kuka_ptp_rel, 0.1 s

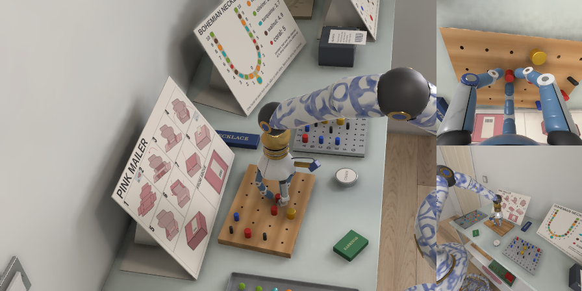R joints -14 44 -43 98 35 53 -85, 527 -140 861, 0 -1 -100, 74 67 -1, 24, tips 0 -20 147, 17 10 147, -17 10 147. Torso joints 498. Camera 641 924 2017, 1 -74 -67, -99 7 -10

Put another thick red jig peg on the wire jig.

PTP_REL {A1 -0.02, A2 -0.04, A3 -0.01, A4 0.05, A5 -0.01, A6 -0.02, A7 -0.01}
GRIP(13.6)
SET_thumb({thumb_x 0.0, thumb_y 1.2, thumb_z 0.0})
SET_index({index_x -1.2, index_y -0.7, index_z 0.0})
SET_middle({middle_x 1.2, middle_y -0.7, middle_z 0.0})
